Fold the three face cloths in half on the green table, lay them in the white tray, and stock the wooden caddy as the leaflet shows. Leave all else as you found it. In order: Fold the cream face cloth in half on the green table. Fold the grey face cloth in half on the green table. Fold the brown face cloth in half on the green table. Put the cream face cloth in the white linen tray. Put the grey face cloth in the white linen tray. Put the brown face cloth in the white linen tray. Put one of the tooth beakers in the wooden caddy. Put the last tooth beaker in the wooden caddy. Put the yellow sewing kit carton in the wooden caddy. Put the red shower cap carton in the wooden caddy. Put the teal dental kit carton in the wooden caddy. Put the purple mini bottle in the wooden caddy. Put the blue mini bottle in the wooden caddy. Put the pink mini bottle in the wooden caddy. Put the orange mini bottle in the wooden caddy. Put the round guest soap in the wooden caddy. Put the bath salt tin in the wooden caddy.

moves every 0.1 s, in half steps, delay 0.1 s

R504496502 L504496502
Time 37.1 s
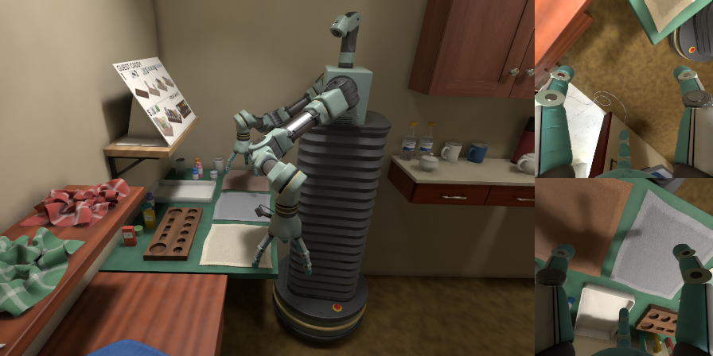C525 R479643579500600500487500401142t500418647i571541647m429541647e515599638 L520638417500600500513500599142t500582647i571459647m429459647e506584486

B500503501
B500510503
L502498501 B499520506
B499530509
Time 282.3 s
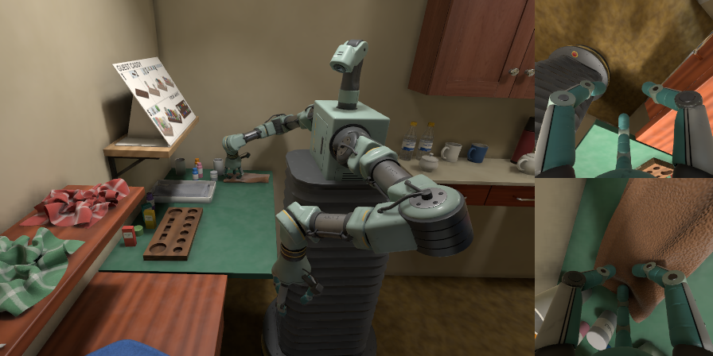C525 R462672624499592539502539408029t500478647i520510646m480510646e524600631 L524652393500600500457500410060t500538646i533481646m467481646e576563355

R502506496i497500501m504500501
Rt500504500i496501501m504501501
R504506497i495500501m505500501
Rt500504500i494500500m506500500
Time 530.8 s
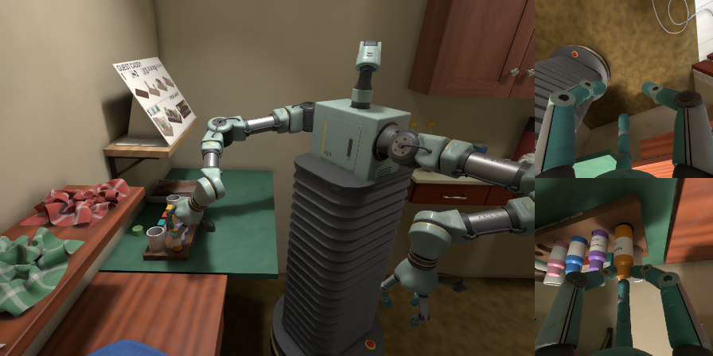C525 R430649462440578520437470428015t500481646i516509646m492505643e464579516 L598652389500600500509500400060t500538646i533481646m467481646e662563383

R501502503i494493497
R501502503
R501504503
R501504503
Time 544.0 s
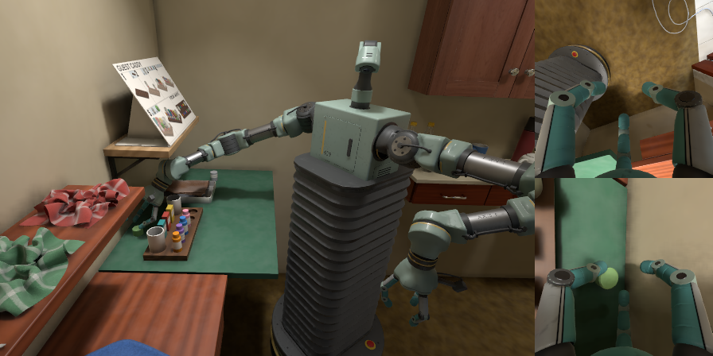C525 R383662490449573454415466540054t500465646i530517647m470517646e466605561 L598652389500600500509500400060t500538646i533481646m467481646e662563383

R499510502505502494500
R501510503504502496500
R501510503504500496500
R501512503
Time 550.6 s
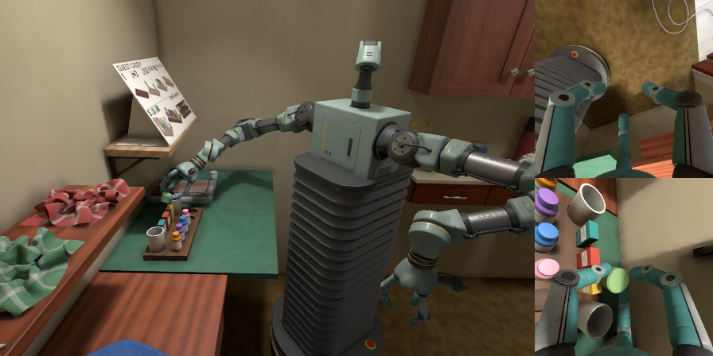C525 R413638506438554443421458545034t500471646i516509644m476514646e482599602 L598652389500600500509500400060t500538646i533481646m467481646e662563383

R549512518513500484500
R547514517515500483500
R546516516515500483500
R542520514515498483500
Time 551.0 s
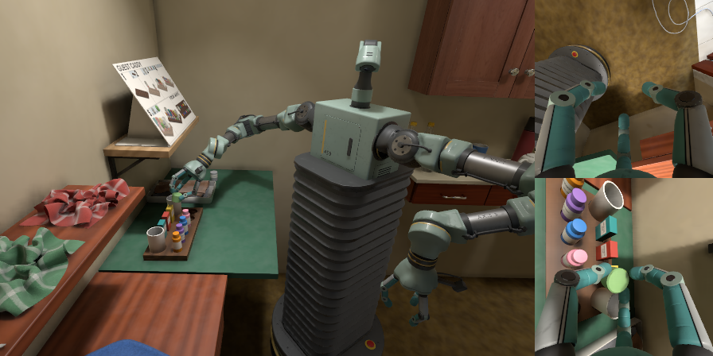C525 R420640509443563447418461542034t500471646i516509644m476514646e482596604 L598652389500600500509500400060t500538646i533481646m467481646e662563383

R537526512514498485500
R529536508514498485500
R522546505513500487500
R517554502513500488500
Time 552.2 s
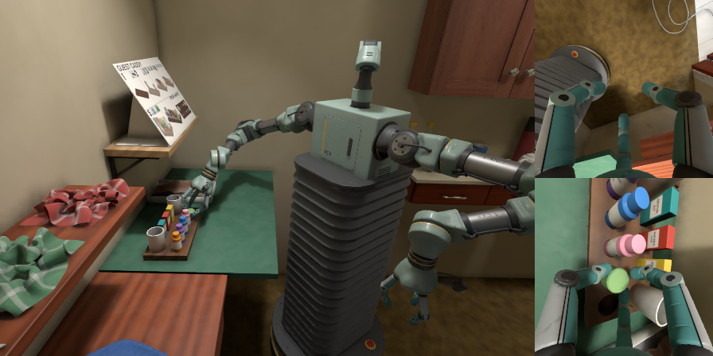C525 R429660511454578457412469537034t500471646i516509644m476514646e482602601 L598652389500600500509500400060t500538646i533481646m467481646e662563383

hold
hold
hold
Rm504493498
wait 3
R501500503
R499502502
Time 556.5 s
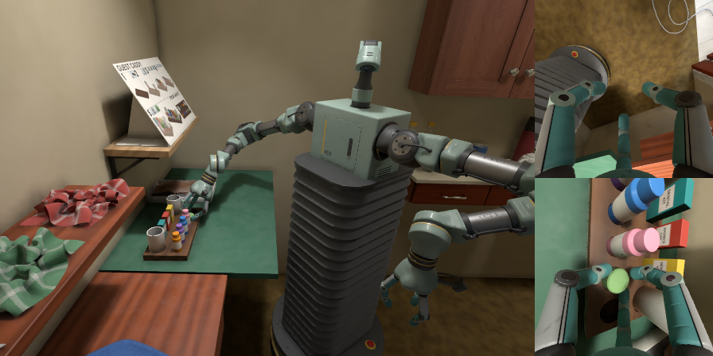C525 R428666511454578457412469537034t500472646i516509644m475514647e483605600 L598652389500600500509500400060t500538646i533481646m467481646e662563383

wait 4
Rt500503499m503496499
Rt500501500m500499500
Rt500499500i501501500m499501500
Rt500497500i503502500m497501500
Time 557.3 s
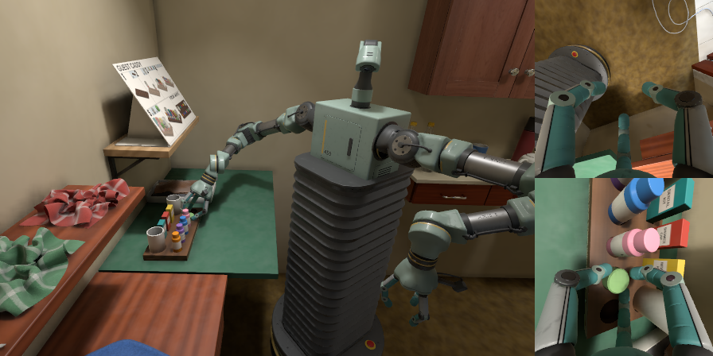C525 R428666511454578457412469537034t500472646i516509644m475515647e483605600 L598652389500600500509500400060t500538646i533481646m467481646e662563383

Rt500495500i504502500m496501500
hold
Rt500495500
Rt500496501m496501500
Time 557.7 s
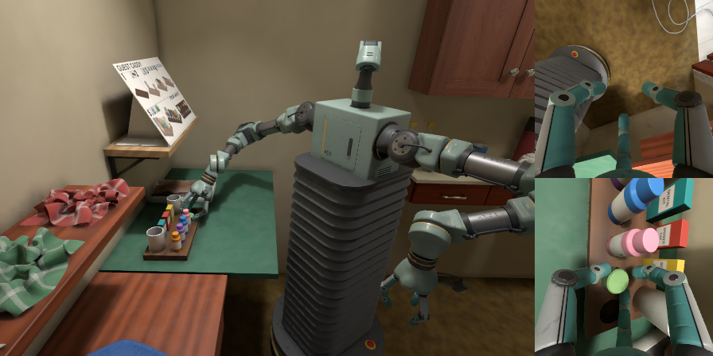C525 R428666511454578457412469537039t500470645i519511644m474517646e483605600 L598652389500600500509500400060t500538646i533481646m467481646e662563383

Rt500496501
Rt500496501m496501500
Rt500495501
Rt500495502
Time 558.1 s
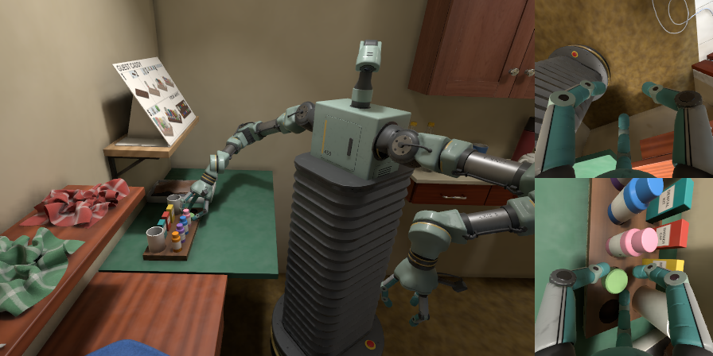C525 R428666511454578457412469537042t500469645i519512644m472517646e483605600 L598652389500600500509500400060t500538646i533481646m467481646e662563383

Rm497500501
hold
R502500501
R504486504
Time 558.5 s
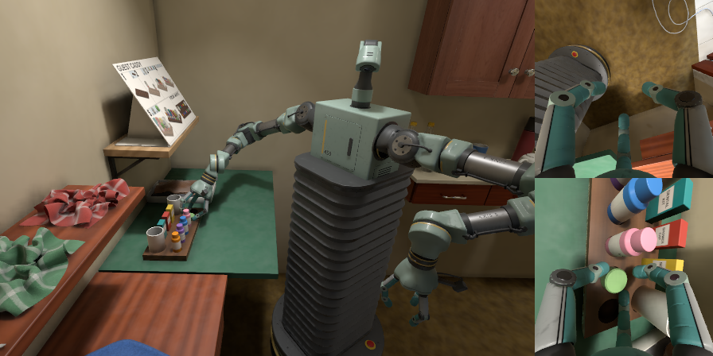C525 R428665511454578457412469537043t500468646i519512644m471517646e483605600 L598652389500600500509500400060t500538646i533481646m467481646e662563383

R507466508501500498500t500496501m498500501
R521436522504500497500m499500501
R533416537508500497500t500502500i506503502m502500500
R543420562512500495500i507504502
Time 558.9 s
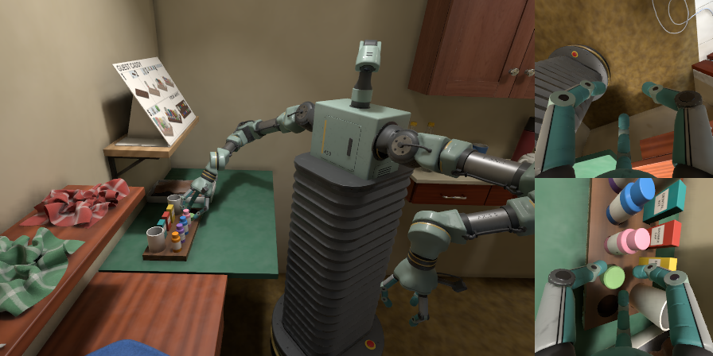C525 R429659513455579458412469536047t500464647i520512644m469517647e482599603 L598652389500600500509500400060t500538646i533481646m467481646e662563383

R543436584515500492500i507504502m502499499
R538456602518500491500
R534470611521500490500i503502501
R532478615521500490500
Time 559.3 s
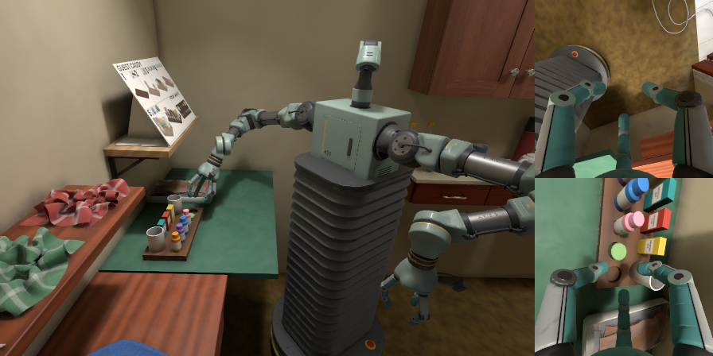C525 R436650525458583464411469534049t500467647i526515646m471517646e485587611 L598652389500600500509500400060t500538646i533481646m467481646e662563383

R531480616521502490500
R531480616521502490500
R531480616522500491500
R522484616521500490500
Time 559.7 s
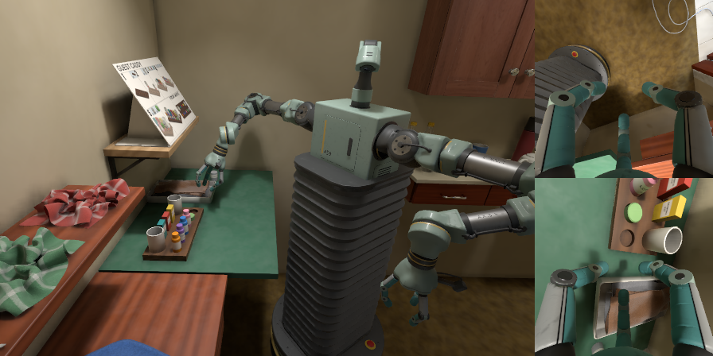C525 R441647544462589475410470531050t500467647i528517646m471516646e492570619 L598652389500600500509500400060t500538646i533481646m467481646e662563383

R512490618521500490500e539426520
R500498621518502491500
R493502622518502491500
R490502623518502491500
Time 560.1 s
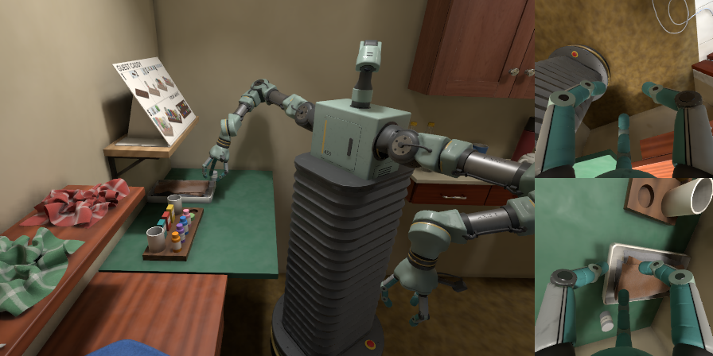C525 R444645567468594487408472528050t500467647i528517646m471516646e500553624 L598652389500600500509500400060t500538646i533481646m467481646e662563383

R490502623518500491500
R488502622517500493500
R489504620517500493500
R489504620517500493500
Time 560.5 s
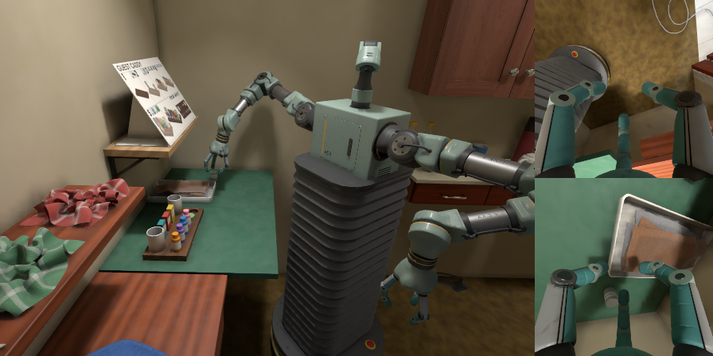C525 R442646586472596495407474525050t500467647i528517646m471516646e503548624 L598652389500600500509500400060t500538646i533481646m467481646e662563383

R487508619517500493500
R484526613513502496500
R479544599508502497500
R480554580
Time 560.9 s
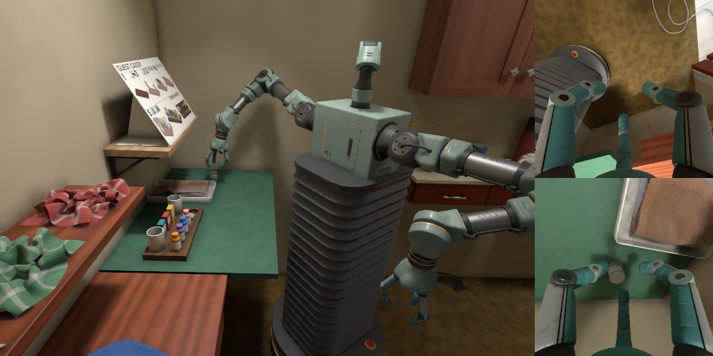C525 R439649608476597505406475523050t500467647i528517646m471516646e503547624 L598652389500600500509500400060t500538646i533481646m467481646e662563383

R481548560
R488530537
hold
hold
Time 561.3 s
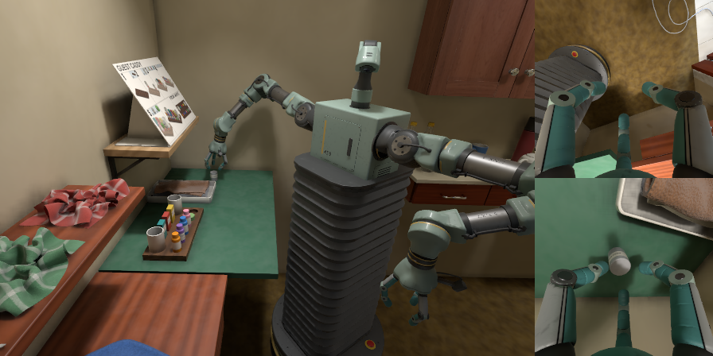C525 R436656618476597506406476524050t500467647i528517646m471516646e501552624 L598652389500600500509500400060t500538646i533481646m467481646e662563383

hold
hold
hold
hold
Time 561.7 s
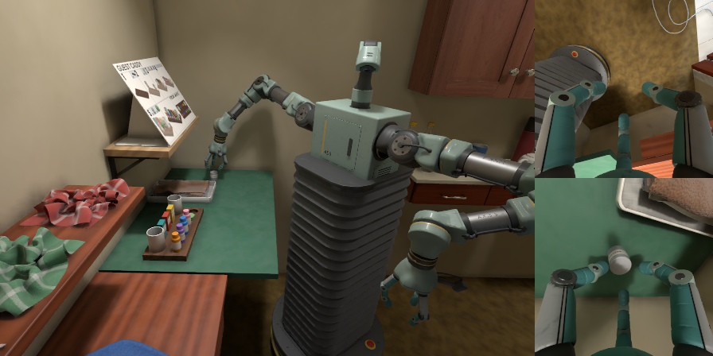C525 R436657618476597506406475524050t500467647i528517646m471516646e501552624 L598652389500600500509500400060t500538646i533481646m467481646e662563383

R501498498
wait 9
R502500501
R504502502
R504508502500498500500
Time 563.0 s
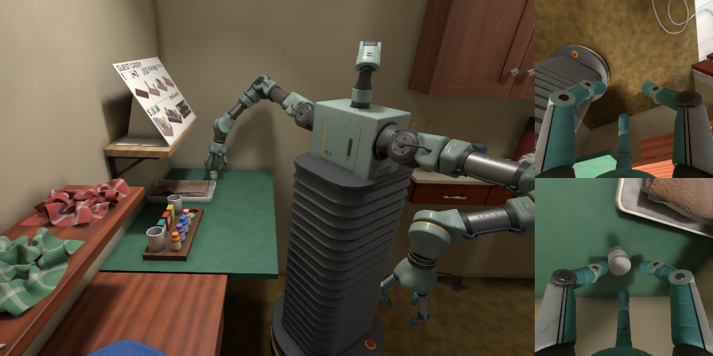C525 R436657618476597506406475524050t500467647i528517646m471516646e501552624 L598652389500600500509500400060t500538646i533481646m467481646e662563383

R504510502
R502512501
R502512501
R502512501
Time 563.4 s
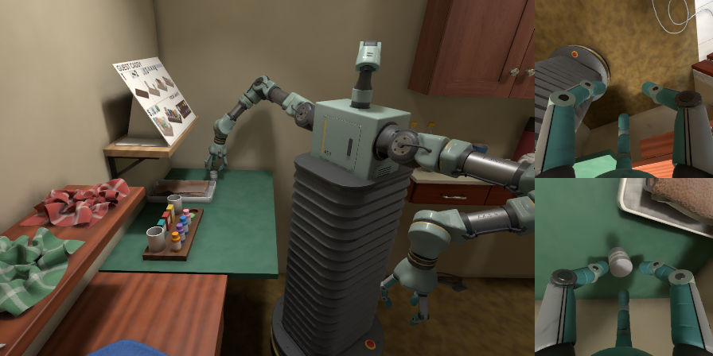C525 R436659618476597506406475523050t500467647i528517646m471516646e500553624 L598652389500600500509500400060t500538646i533481646m467481646e662563383

R504512502
R504512502
R504512502
R502512501
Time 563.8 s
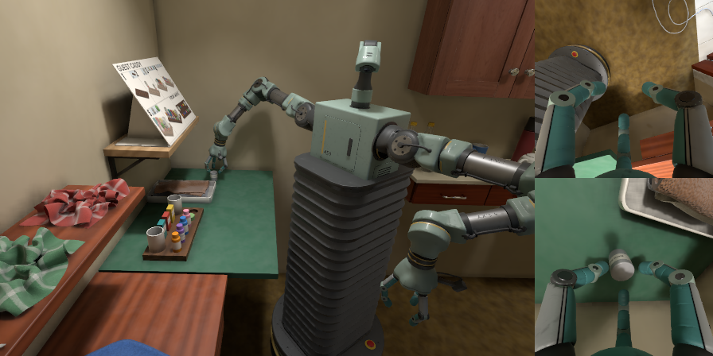C525 R436662618476597506406476523050t500467647i528517646m471516646e500555624 L598652389500600500509500400060t500538646i533481646m467481646e662563383

R502512501
R503512499
R503512499
R503512499
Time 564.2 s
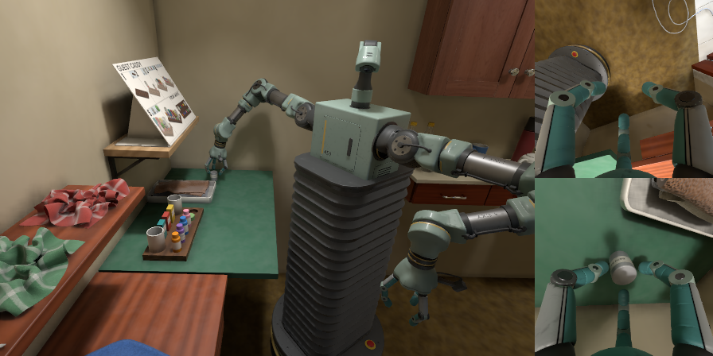C525 R436664618476597506406476523050t500467647i528517646m471516646e499557623 L598652389500600500509500400060t500538646i533481646m467481646e662563383

R502512501
R502510501
R502506501
R502502501
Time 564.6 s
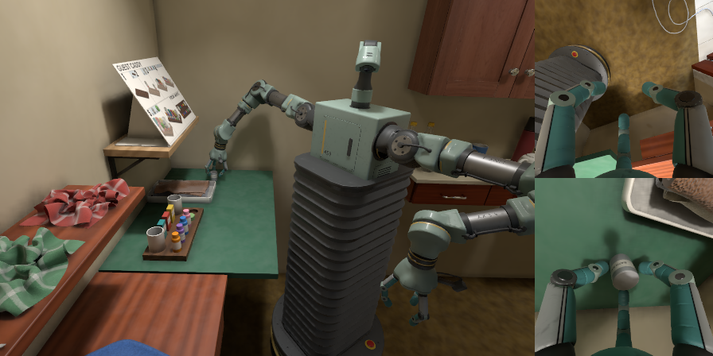C525 R436667618476597506406476523050t500467647i528517646m471516646e498559623 L598652389500600500509500400060t500538646i533481646m467481646e662563383

R502500501
hold
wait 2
Rt500506500i496497500m505497500
Rm509495500
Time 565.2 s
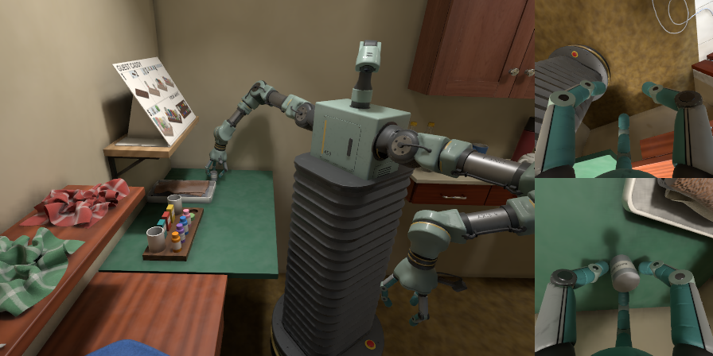C525 R436667618476597506406476523050t500467647i528517646m471516646e498559623 L598652389500600500509500400060t500538646i533481646m467481646e662563383

Rt500506500m505497500
Rt500506500i496498500m504498500
Ri496498500m503499500
Rt500501500i499499500m501500500
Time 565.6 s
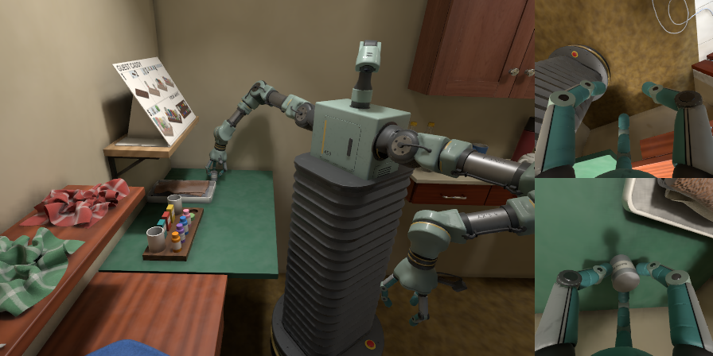C525 R436667618476597506406476523038t500474647i525514647m477513646e498559623 L598652389500600500509500400060t500538646i533481646m467481646e662563383

Rt500504498i495497498m506497498
Rt500507497i490494496m510494496
Rt500509496i488493495m512493495
hold
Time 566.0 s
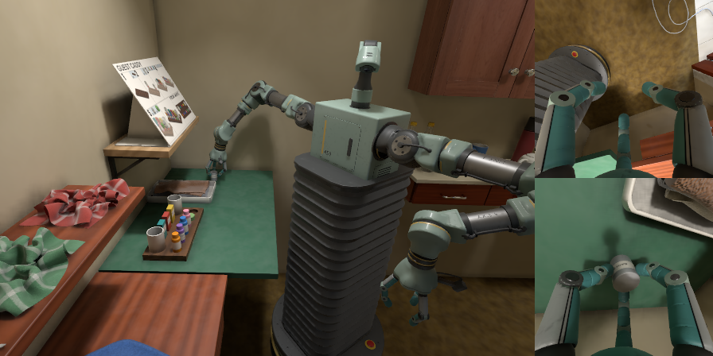C525 R436667618476597506406476523035t500475647i523513647m479512646e498559623 L598652389500600500509500400060t500538646i533481646m467481646e662563383

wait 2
R504482500
R505466498
R512446490e521466508
R520436479500498500500
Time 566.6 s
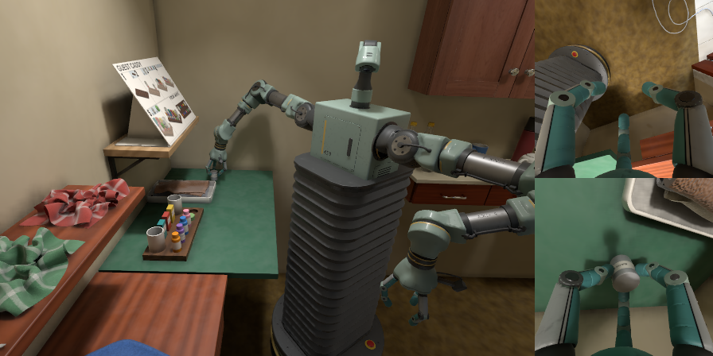C525 R436665618476597506406476523034t500476646i523513646m479512646e499558623 L598652389500600500509500400060t500538646i533481646m467481646e662563383

R528434462500496500500
R534440450500494500500
R533448438500494500500
R530458432500494500500
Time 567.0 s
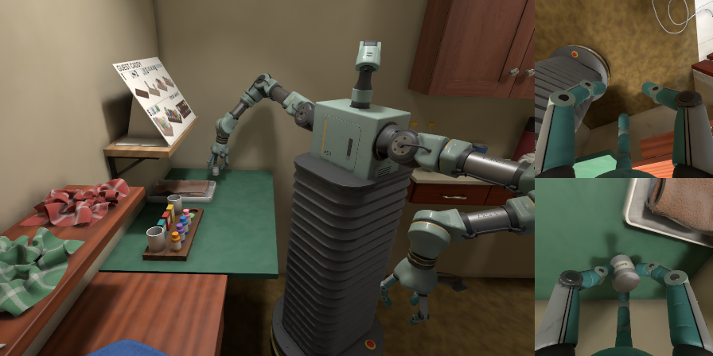C525 R441654612476597506405475521034t500476646i523513646m479512646e504548624 L598652389500600500509500400060t500538646i533481646m467481646e662563383

R520470425500492500500
R514482420500492500500
R506492416500490500500
R506496413498492499500
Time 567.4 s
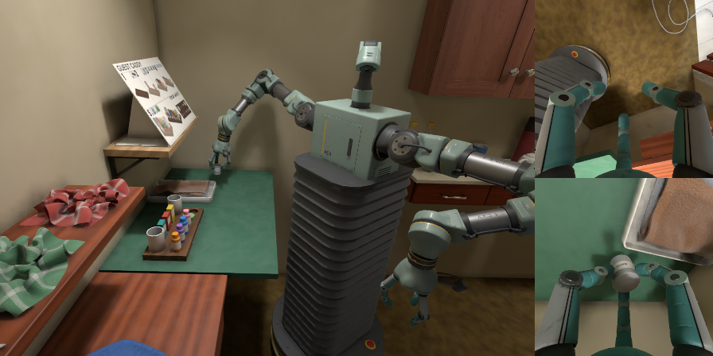C525 R444650599476597505404475516034t500476646i523513646m479512646e503547624 L598652389500600500509500400060t500538646i533481646m467481646e662563383

R503496414498490499500
R504496412498492499500
R504496412500490500500
R506496413499492502500
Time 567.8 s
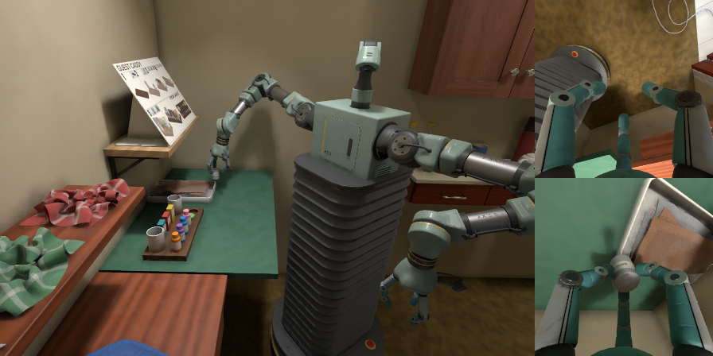C525 R444649584476597503404476511034t500476646i523513646m479512646e499553623 L598652389500600500509500400060t500538646i533481646m467481646e662563383

R505496415499490502500
R503496414499492502500
R504496412500490500500
R502496411500492500500
